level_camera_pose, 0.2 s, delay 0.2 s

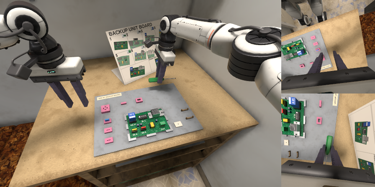R 96 404 495, -6 100 -2, -20 1 98, 23. L -224 333 274, 1 100 0, -100 1 -7, 44. Base. Head -4 46. Camera 492, 0 72 69, 100 0 0
R524601374494600498480501598023 L444583318501600500400501493044 B500500500 E500500

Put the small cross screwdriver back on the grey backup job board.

R526615376499600500479500598000 L444583318500600500400500493044
